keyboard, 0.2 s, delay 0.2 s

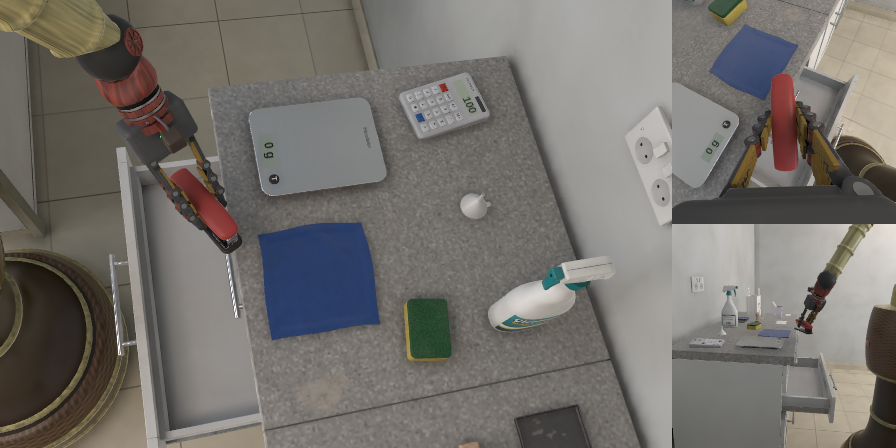R -83 947 393, 41 82 -40, -75 5 -66, 34. Camera 1315, 12 92 36, 99 -12 0

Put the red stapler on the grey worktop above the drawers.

> d48 s1 q1 x34
